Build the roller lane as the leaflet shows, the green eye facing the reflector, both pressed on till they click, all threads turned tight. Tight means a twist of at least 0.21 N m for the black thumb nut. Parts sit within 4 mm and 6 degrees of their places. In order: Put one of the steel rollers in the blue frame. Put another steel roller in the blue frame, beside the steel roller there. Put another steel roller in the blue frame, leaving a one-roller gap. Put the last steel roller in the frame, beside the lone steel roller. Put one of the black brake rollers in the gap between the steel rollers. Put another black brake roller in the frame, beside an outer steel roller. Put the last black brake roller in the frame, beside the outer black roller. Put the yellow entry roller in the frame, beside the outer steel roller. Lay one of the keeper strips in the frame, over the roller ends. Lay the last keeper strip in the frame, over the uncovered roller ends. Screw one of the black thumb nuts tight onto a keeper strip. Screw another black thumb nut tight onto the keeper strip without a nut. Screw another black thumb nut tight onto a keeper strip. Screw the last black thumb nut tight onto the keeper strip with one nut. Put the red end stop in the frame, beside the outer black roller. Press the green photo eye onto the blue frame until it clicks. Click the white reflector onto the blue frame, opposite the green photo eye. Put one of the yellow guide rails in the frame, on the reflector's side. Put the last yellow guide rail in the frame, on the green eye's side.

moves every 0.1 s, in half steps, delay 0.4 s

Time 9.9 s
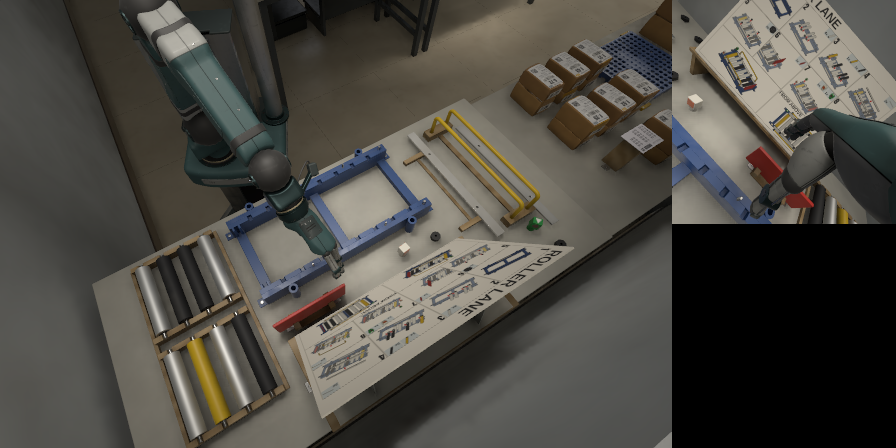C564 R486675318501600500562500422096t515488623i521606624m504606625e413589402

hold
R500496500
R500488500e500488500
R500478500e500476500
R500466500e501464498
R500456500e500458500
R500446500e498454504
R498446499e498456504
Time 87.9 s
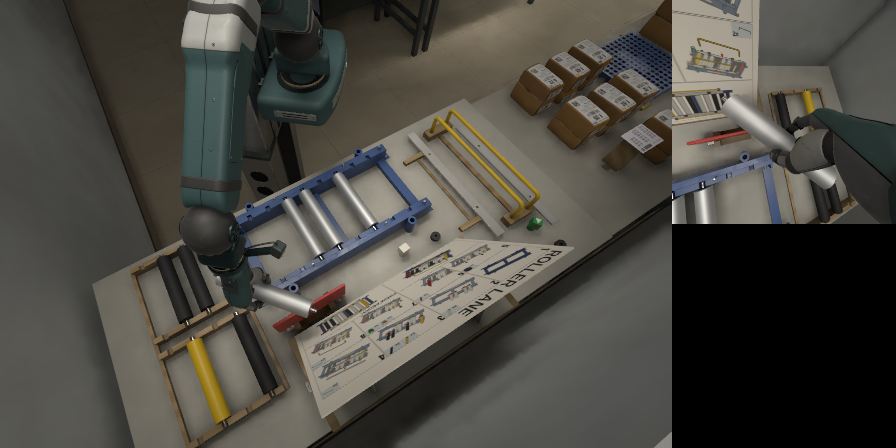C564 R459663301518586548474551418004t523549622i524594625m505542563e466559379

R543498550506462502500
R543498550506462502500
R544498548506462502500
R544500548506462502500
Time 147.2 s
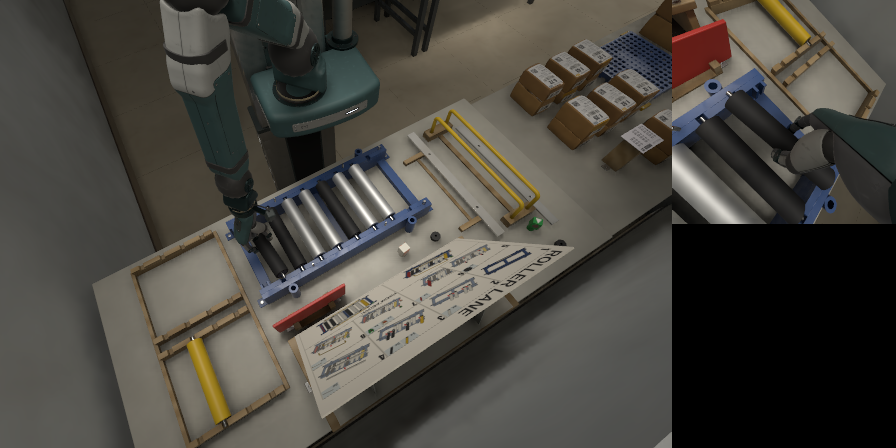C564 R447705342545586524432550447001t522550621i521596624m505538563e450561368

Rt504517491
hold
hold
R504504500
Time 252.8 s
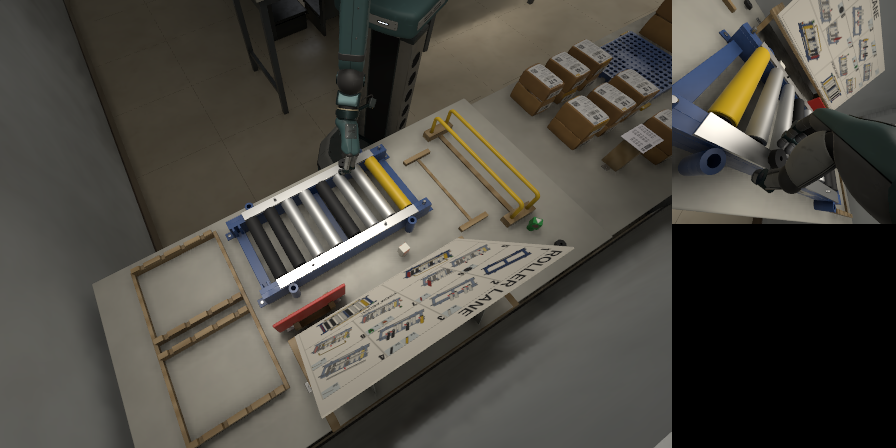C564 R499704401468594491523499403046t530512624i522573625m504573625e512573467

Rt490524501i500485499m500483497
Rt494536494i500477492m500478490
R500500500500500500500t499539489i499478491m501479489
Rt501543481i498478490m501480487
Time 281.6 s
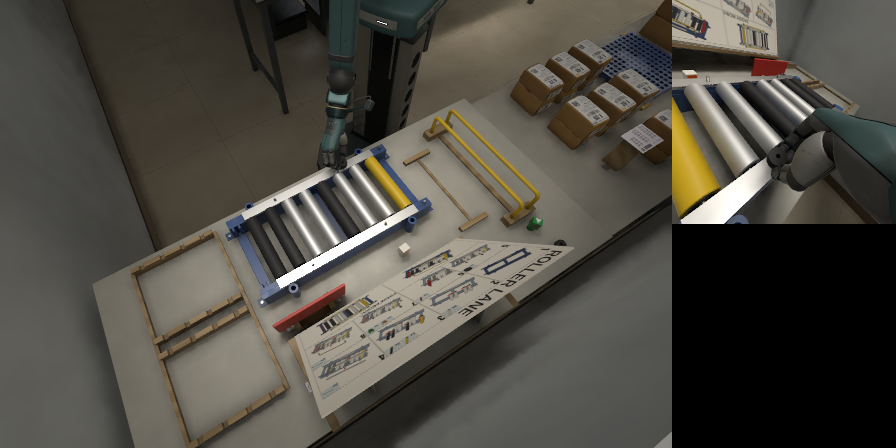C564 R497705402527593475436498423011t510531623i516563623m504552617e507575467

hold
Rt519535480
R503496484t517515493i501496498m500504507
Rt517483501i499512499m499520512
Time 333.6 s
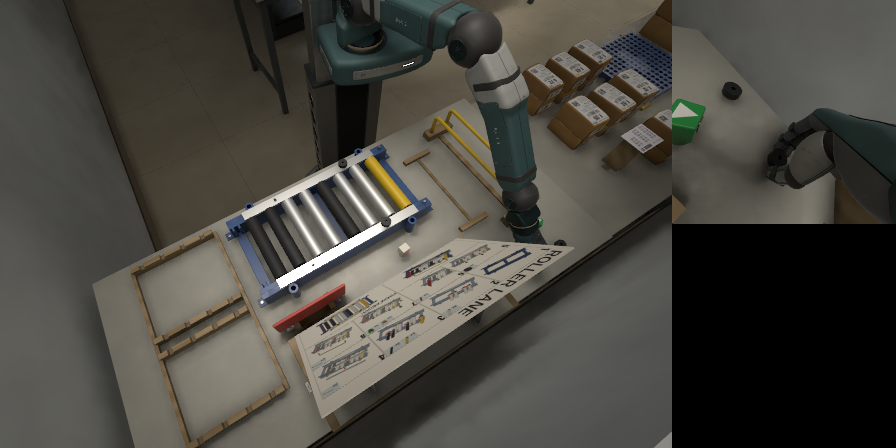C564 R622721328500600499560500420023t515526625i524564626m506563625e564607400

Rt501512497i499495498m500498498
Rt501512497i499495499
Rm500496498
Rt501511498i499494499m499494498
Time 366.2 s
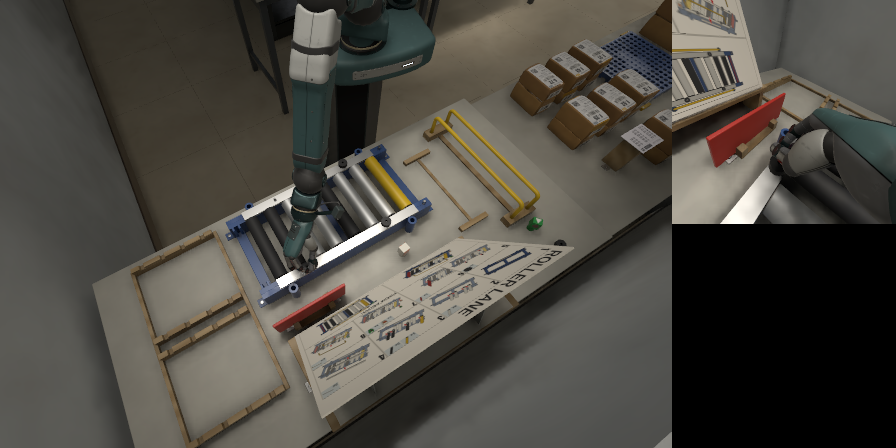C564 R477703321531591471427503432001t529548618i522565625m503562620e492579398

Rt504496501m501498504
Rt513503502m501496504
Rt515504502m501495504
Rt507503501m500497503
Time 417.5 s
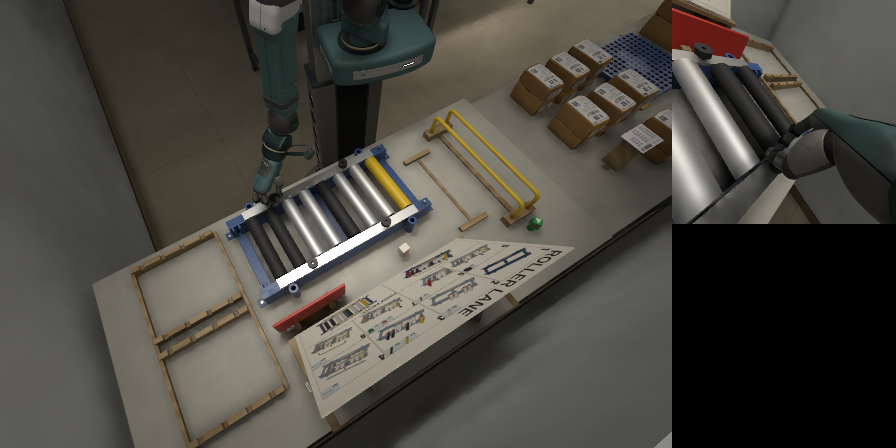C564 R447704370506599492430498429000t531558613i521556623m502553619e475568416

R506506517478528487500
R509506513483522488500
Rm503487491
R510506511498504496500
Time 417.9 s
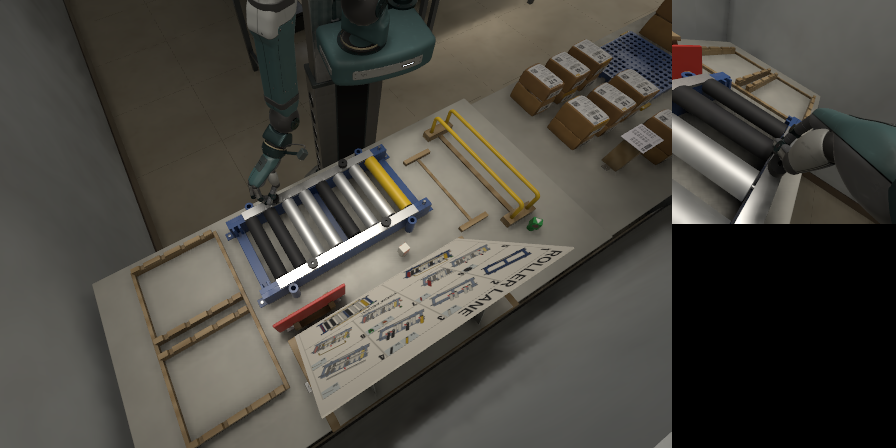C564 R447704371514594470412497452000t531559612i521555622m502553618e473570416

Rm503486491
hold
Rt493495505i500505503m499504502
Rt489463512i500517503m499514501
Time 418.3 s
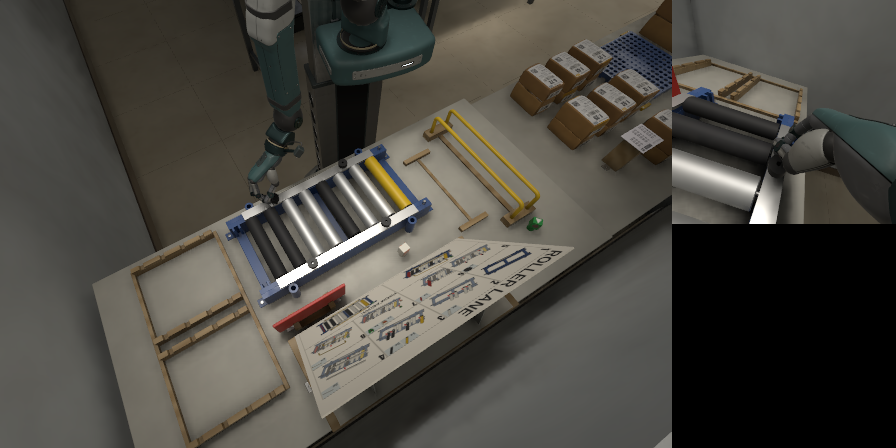C564 R446704371514590458407498463000t531560612i521555622m503554618e471571415

Rm501513499
Rt489463509m501513498
Rt484464506m499513501
Rt480465505m498508503
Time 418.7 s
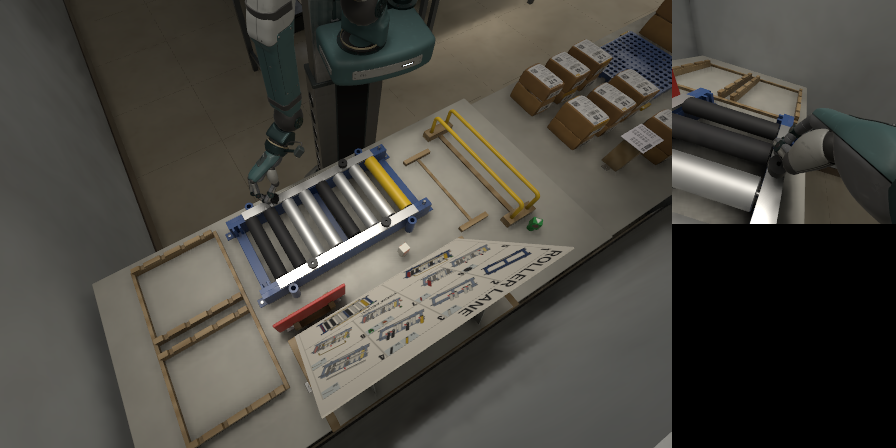C564 R447704371515590459407498463000t530557614i521559624m502556619e472572415

Rt476468504
Rt472469504m499500501
Rt474467504
Rt478467505m500499500
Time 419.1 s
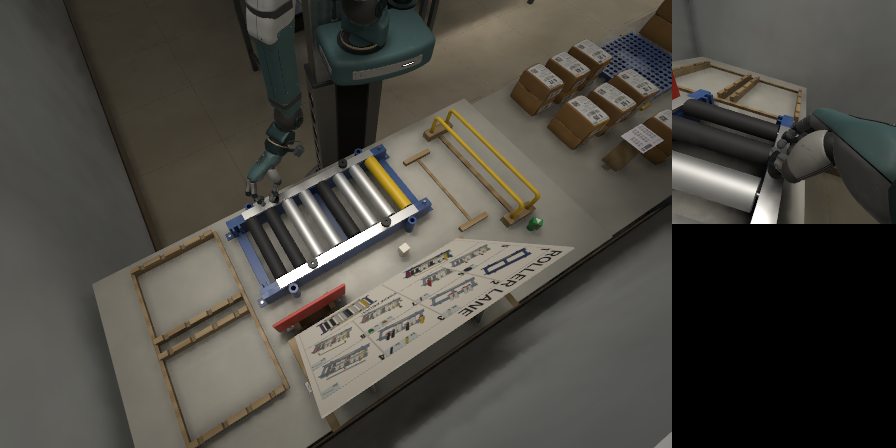C564 R446703371514589458407498464015t527543616i521572625m502574619e472571415

Rt482466505
Rt487464505
Rt492463505
R511518508t498462505
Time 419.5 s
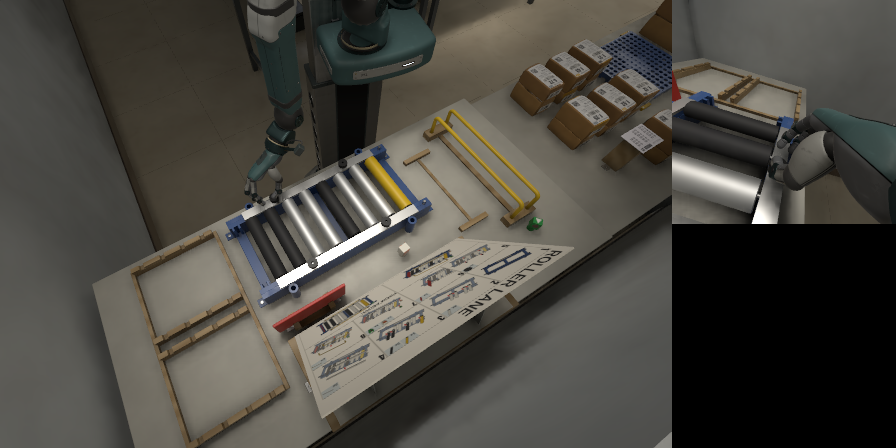C564 R446702370514589457407497464023t518536617i521572625m500576620e472570416

R513494509t503462504
R523470506504496498500t507464504
R555462495501486502500t503480500m500500501
R596470490502476504500t493497500m502499503
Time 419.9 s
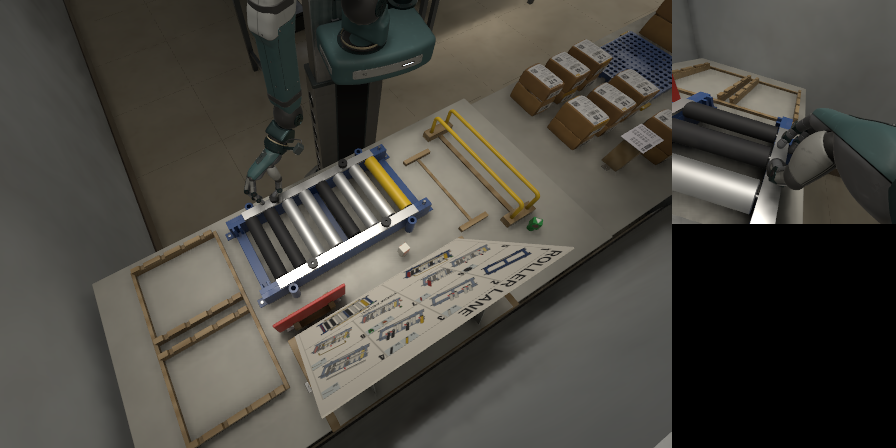C564 R446702371514589457407498464026t518533618i521572625m501575620e472570416

R622484489502468504500t487501500m503498504
R633492490501464502500t489501499
R636494486501462502500t494500499
R637494484501460502500m501499501
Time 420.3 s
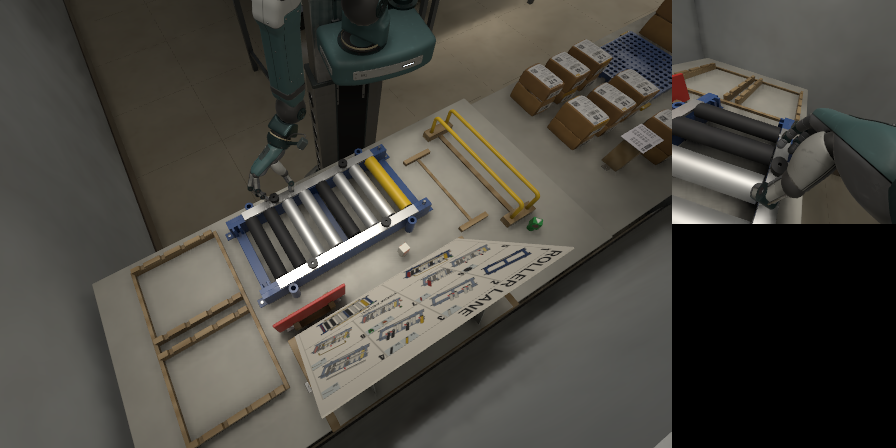C564 R455696371517590460409499458061t522498623i521572625m501575621e480563418

R636494477503460501500
R639494474501458502500t499500500
R641494479501458502500
R641494488501458502500
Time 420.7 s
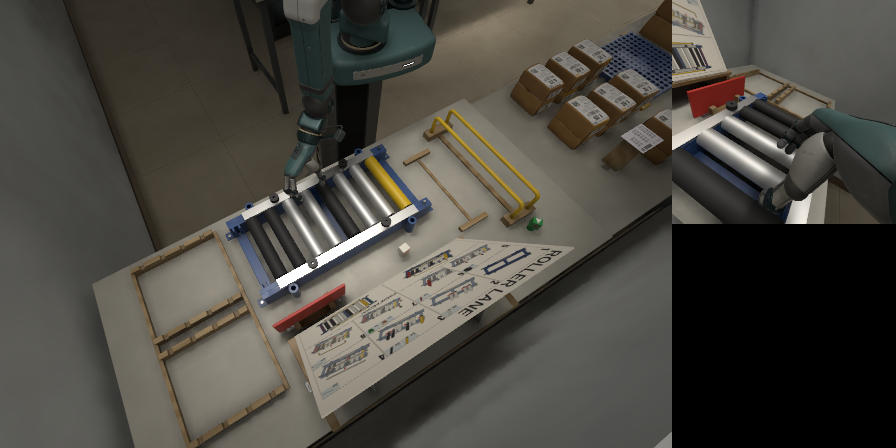C564 R481695370524591467423497436059t510499622i521572625m504573625e493561414

R641494497501458502500
R641494506501458502500
R641494515501458502500
R639494525500458500500
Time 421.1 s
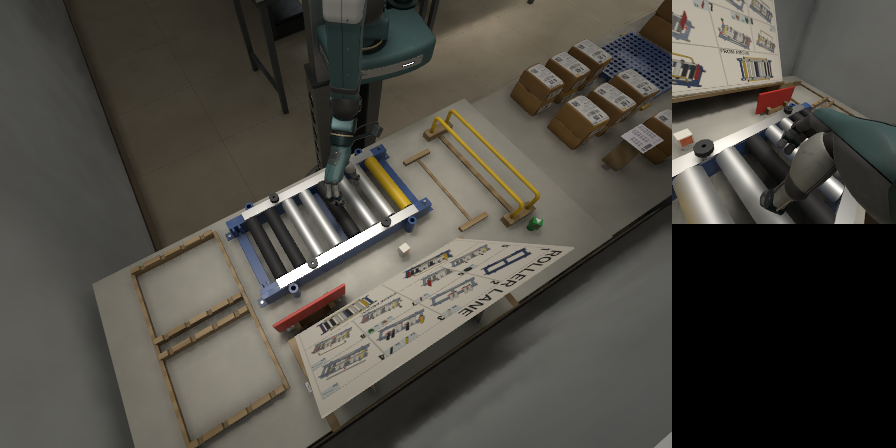C564 R508693366531592476445497417059t509499622i521572625m504573625e508559412

R639494536498458501500
R636494544498458501500
R631494553501458502500
R627494562501458502500
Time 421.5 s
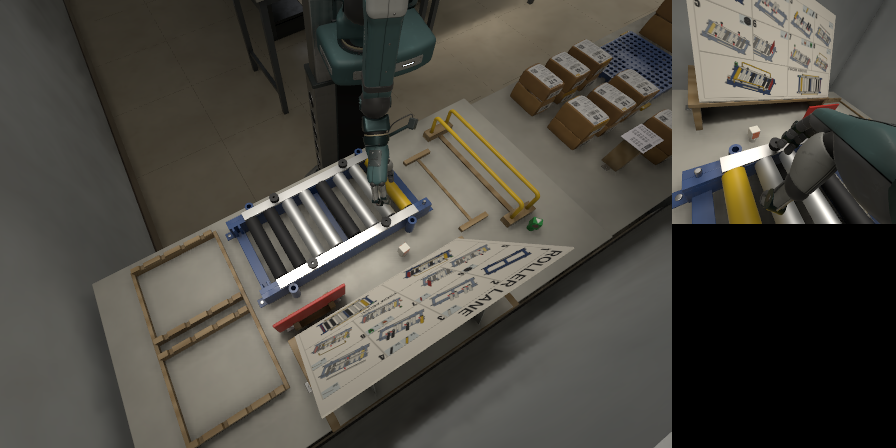C564 R536692368534593486471496404059t509499622i521572625m504573625e523558414

R623494573500458500500
R618494580500458500500
R611494588498458501500
R605494595498458501500
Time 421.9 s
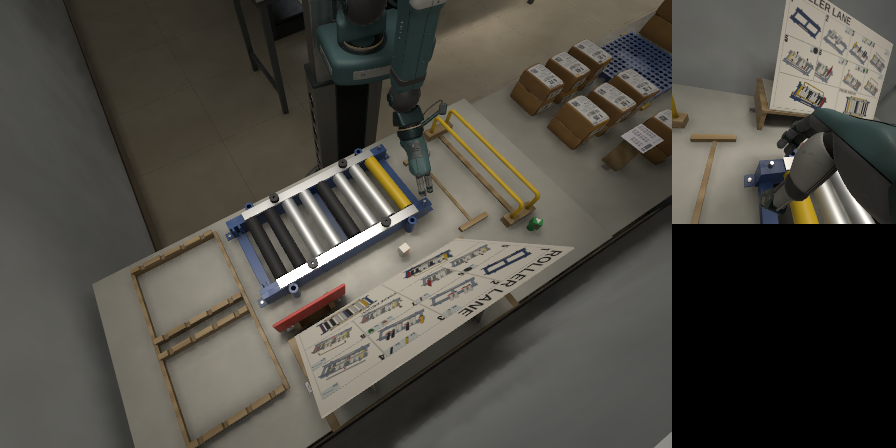C564 R562691377535594496501496400059t509499622i521572625m504573625e537557420

R600494602498458501500
R594494608498458501500
R583494613499458503500
R575494615499460503500
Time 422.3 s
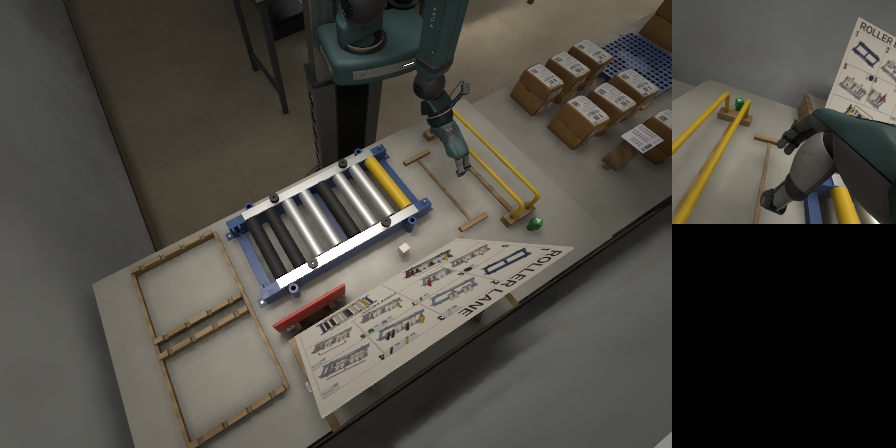C564 R584690394533594505530495405059t509499622i521572625m504573625e548556429

R568494600500464500500
R559496578500472500500
R538498546500484500500
R517498521
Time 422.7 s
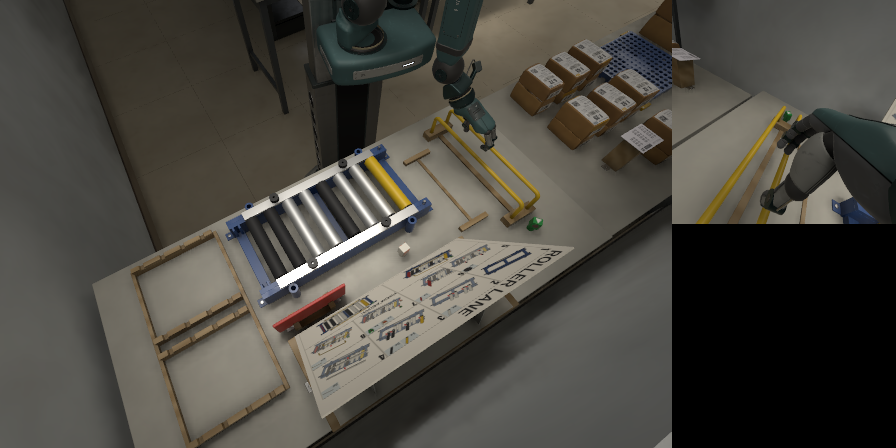C564 R601689415528595513557494418058t509499622i521572625m504573625e555555440

hold
hold
hold
R501500502500500500500
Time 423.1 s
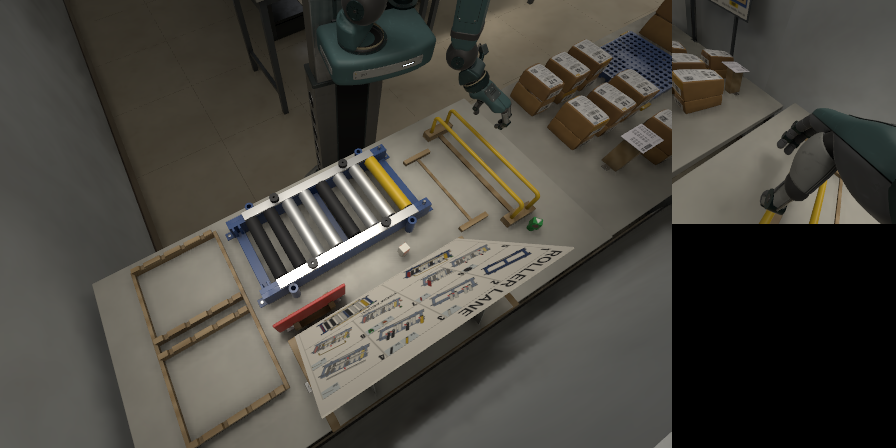C564 R611688428525595517569494428058t509499622i521572625m504573625e558555446

hold
R503500501
hold
hold
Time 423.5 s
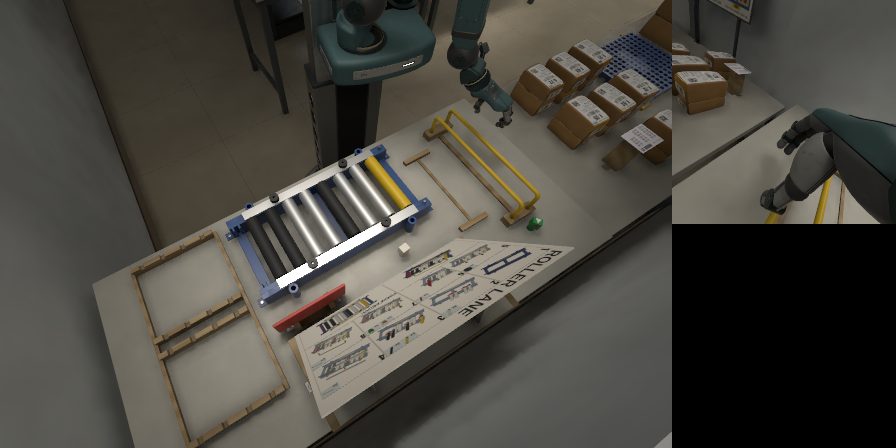C564 R611688429525595517569494428058t509499622i521572625m504573625e558555446

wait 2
B497500493
B491500481
B483501466
R496498502 B477501453
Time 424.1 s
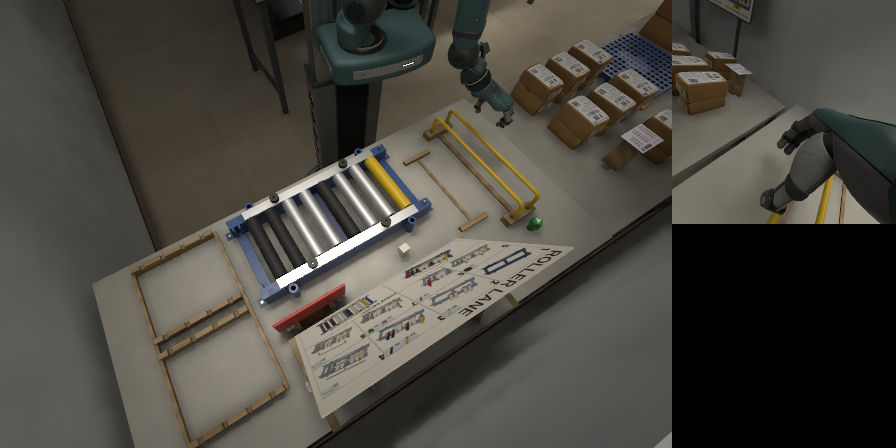C564 R611688429526595517569494428058t509499622i521572625m504573625e558555446

B472501442
R499500498 B468502434
B464502427
B462503423
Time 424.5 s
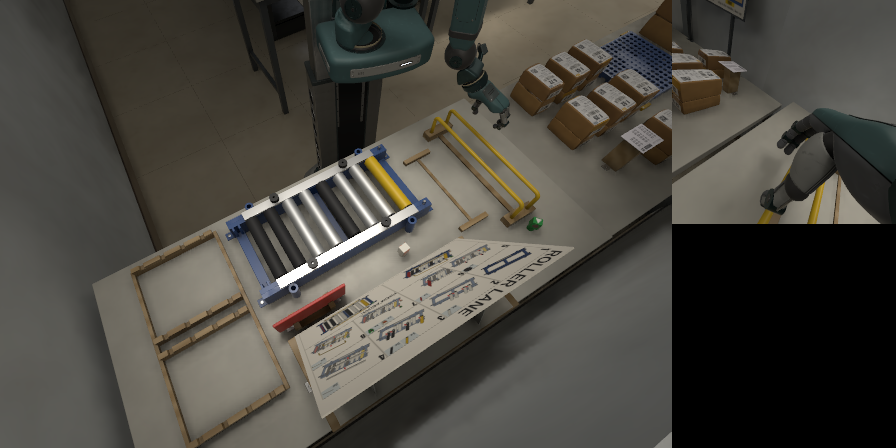C564 R606688426527595516564494424058t509499622i521572625m504573625e553555448

B462503422
B464503424
R499500499 B466502430
B469502437
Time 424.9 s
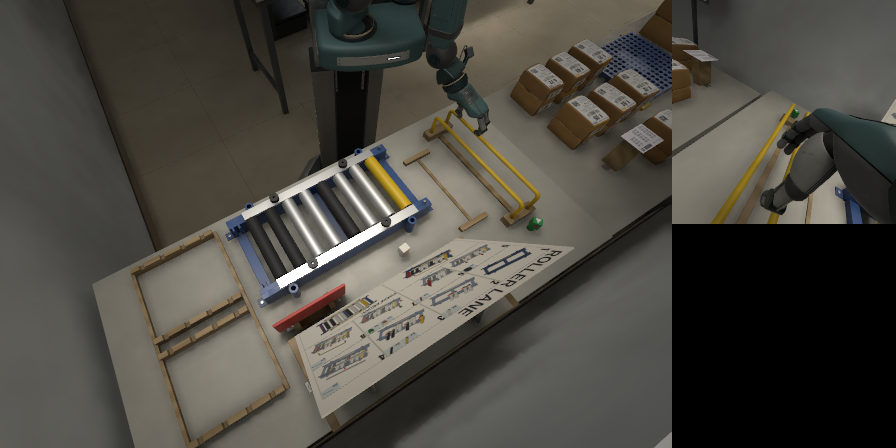C564 R590688422529595510548494413058t509499622i521572625m504573625e543555453

B473502445
R500500500 B478501456
B485501470
B492501483
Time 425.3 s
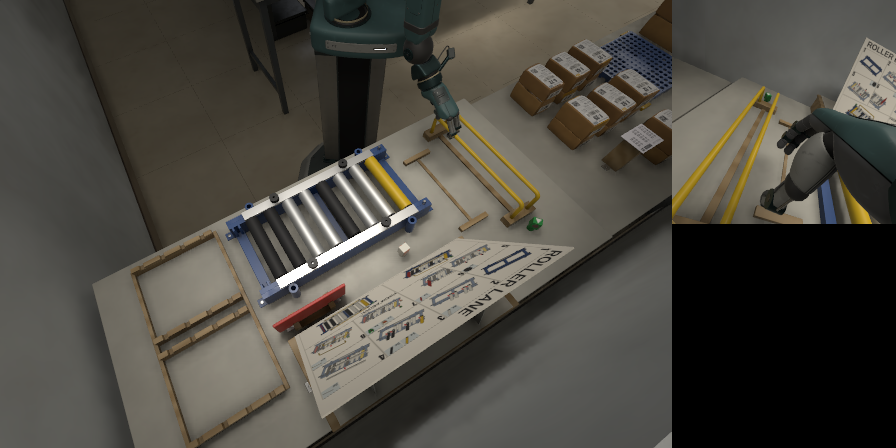C564 R571688421531595503526494404058t509499622i521572625m504573625e533555461

R501500498 B499500492
R501500498 B505500491
B510500482
B515500471
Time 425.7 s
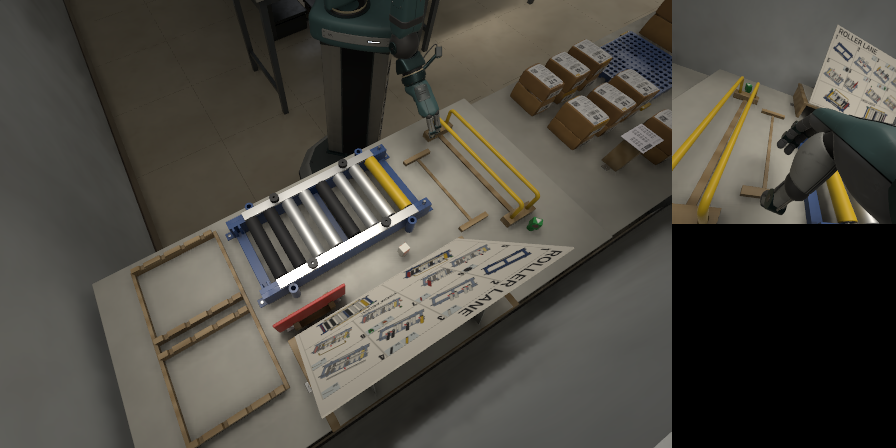C564 R563688422531595500517494402058t509499622i521572625m504573625e529555466

B520500461
B525499453
B530499444
R498500499 B534498438
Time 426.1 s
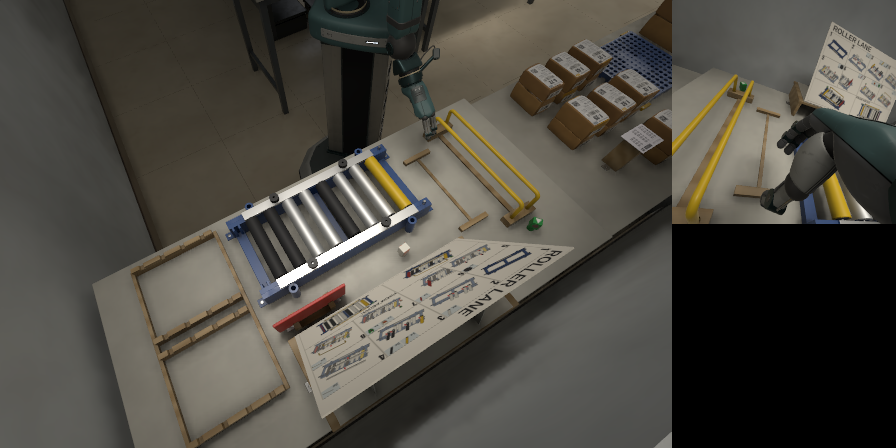C564 R559688418531595499514494401058t509499622i521572625m504573625e526555461

B537498432
R498500499 B540497425
R498500499 B543497421
B545496417
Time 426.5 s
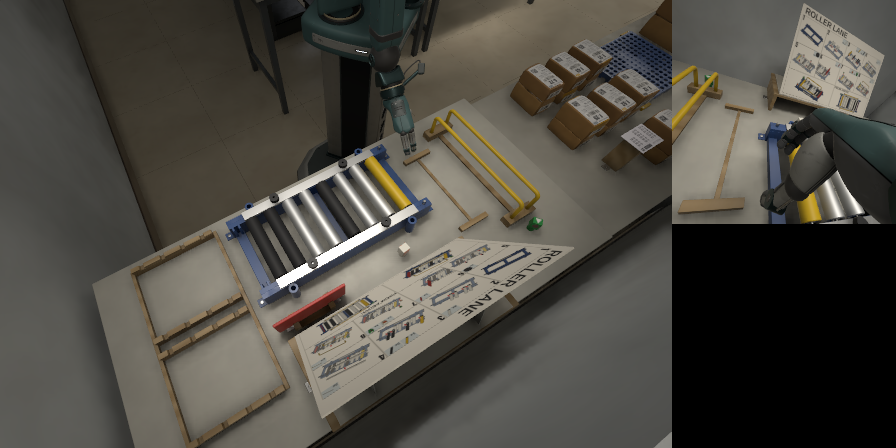C564 R541688401530595495500494400058t509499622i521572625m504573625e512555448

B546496416
B547496414
B548496415
B548496414
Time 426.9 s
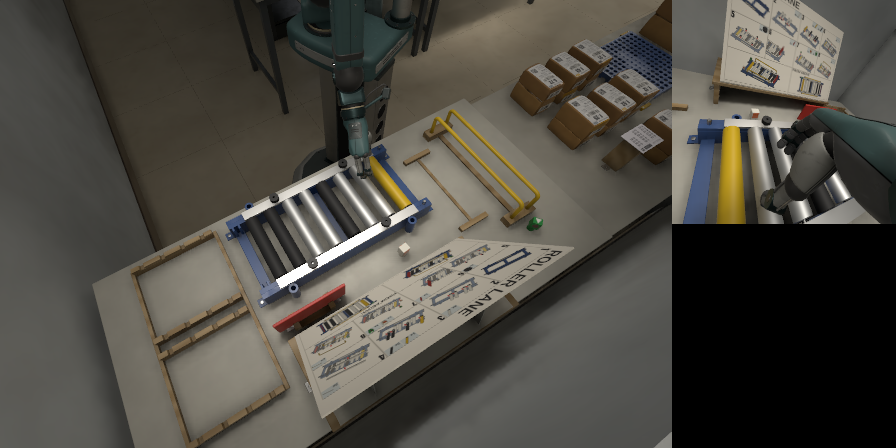C564 R507688381528595488479494402058t509499622i521572625m504573625e489555433

B547496416
B545496420
B543496424
B540497430
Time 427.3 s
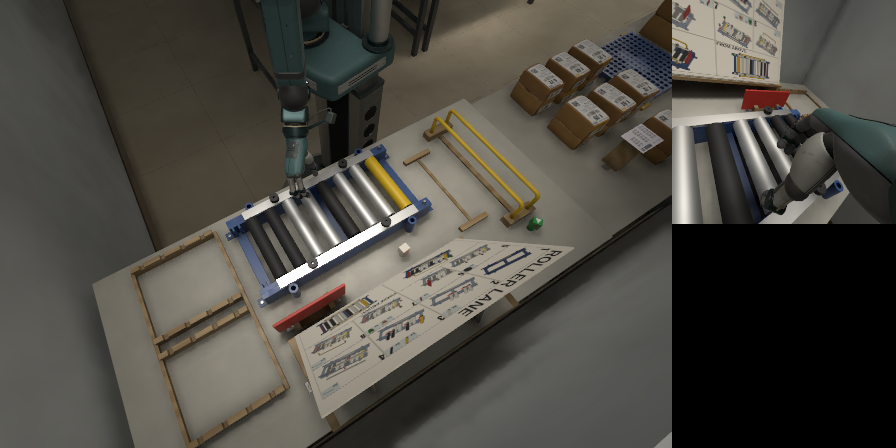C564 R465688368525595482455494411058t509499622i521572625m504573625e460555423

B537497436
B534497441
B530498448
B525498458
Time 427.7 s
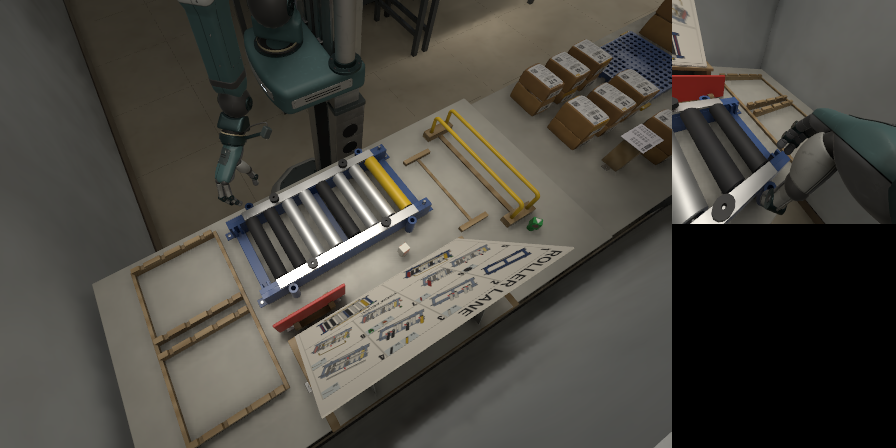C564 R422688365520595476436494424058t509499622i521572625m504573625e431555420

R503500501 B520499466
B515499473
B510499482
B504499490
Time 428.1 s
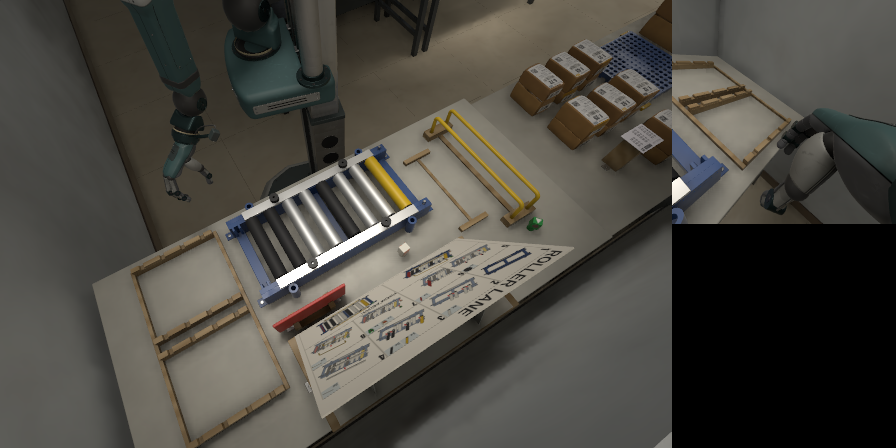C564 R392688369516595474424494435058t509499622i521572625m504573625e411555421

R503498501 B502499500
B504499508
R500500500 B509499517
B514499527
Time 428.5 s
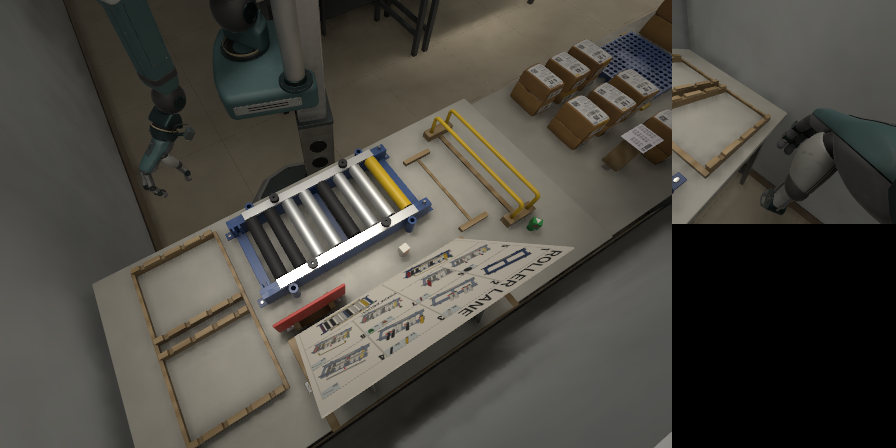C564 R380688372514595472420494441058t509499622i521572625m504573625e404555422

R499500498 B518500538
B522500547
R502500499 B525500554
R500500500500500500500 B529501562
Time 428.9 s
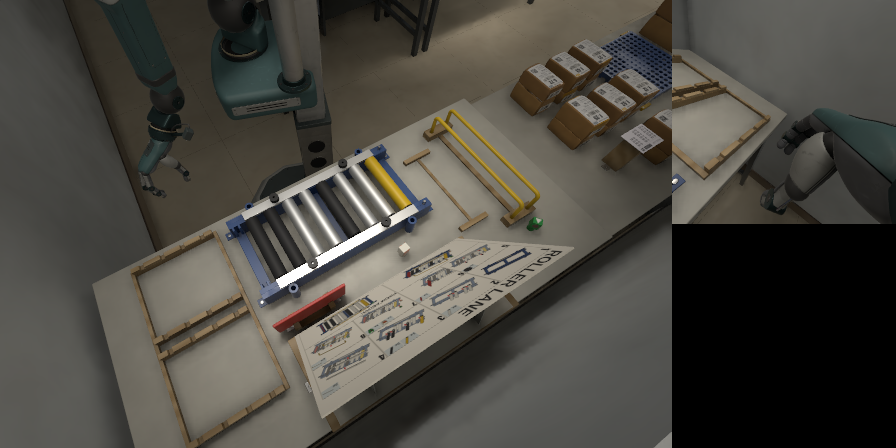C564 R381688370514595473421494438058t509499622i521572625m504573625e403555420

B532502571
R502500499 B535502577
B537503581
B539503585
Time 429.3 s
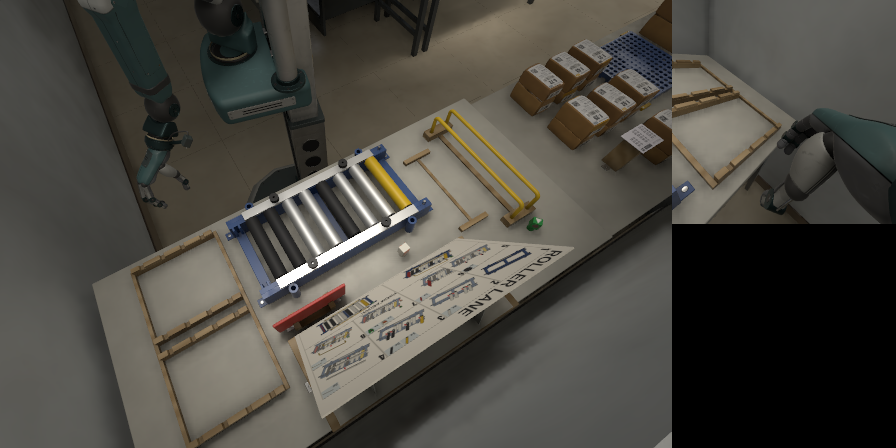C564 R384688361518595475429494429058t509499622i521572625m504573625e400555413

B542504589
B543504590
B544504592
B544505590
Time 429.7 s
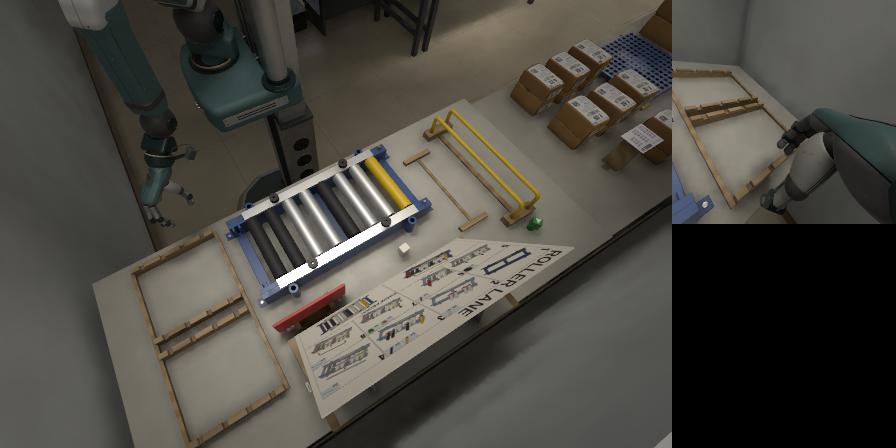C564 R393688347523595479446494416058t509499622i521572625m504573625e398555400

R502500500 B544505590
B544505588
B543505585
B542504582
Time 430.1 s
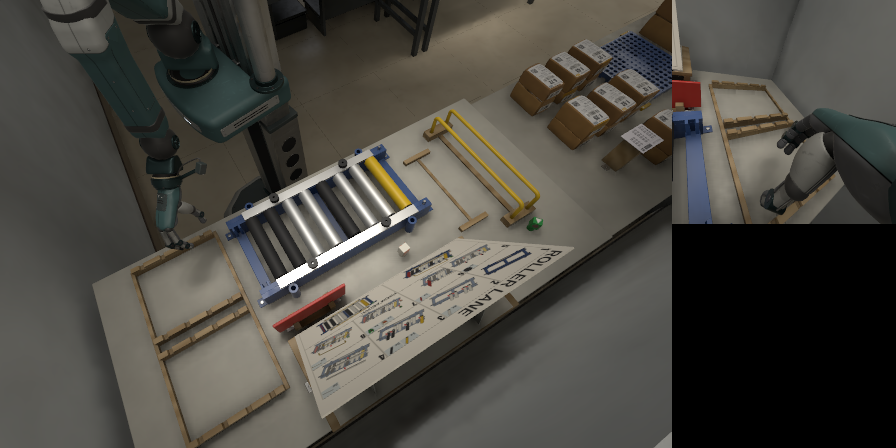C564 R407688332527595485468494405058t509499622i521572625m504573625e399555385

B540504577
B538504573
B536504569
B533503562
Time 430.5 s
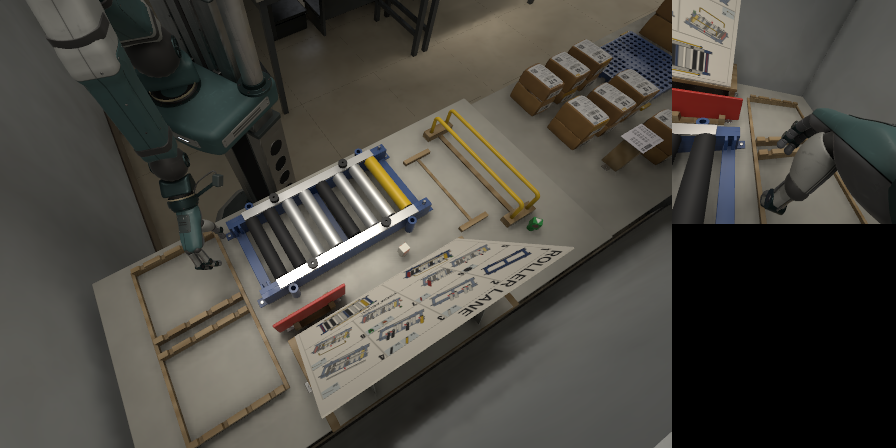C564 R426688322530595493493494400058t509499622i521572625m504573625e404555371

B530503555
B526502549
R500500500 B522502542
B518502535
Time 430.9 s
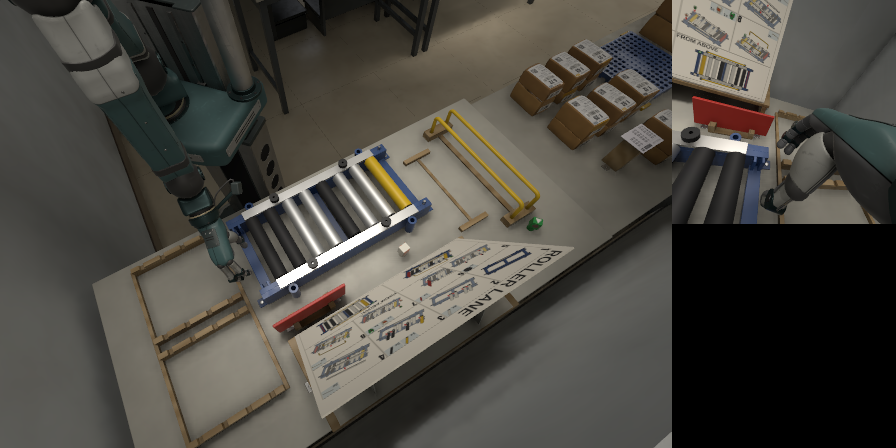C564 R442688316531595499515494401058t509499622i521572625m504573625e410555360

B515502529
R499498502 B511502520
B506501512
R497500500
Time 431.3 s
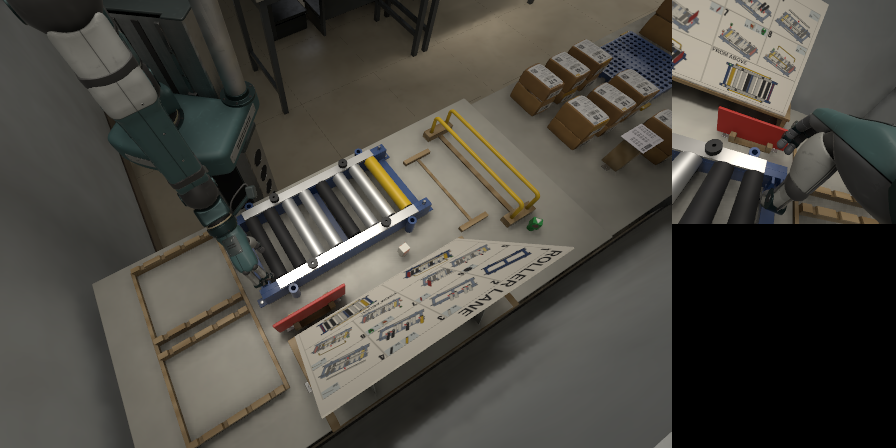C564 R454688314531595504528494404058t509499622i521572625m504573625e415555353

hold
hold
hold
hold
